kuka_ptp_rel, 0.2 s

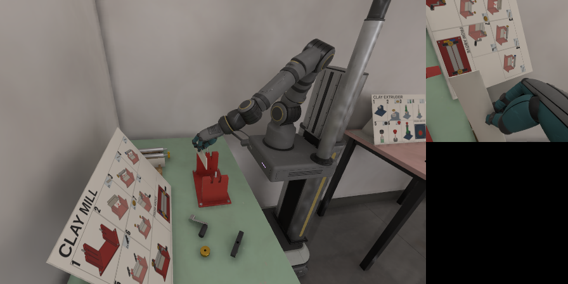R joints -107 20 -76 125 120 -24 -109, 463 151 174, 26 -39 -88, 96 20 20, 0, tips 13 35 104, 18 43 106, 3 45 105. Torso joints 525. Base. Camera 555 751 536, -20 -85 -48, -98 20 5

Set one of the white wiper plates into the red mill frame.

PTP_REL {A1 -0.45, A2 3.36, A3 3.45, A4 -1.13, A5 3.96, A6 -6.62, A7 3.75}
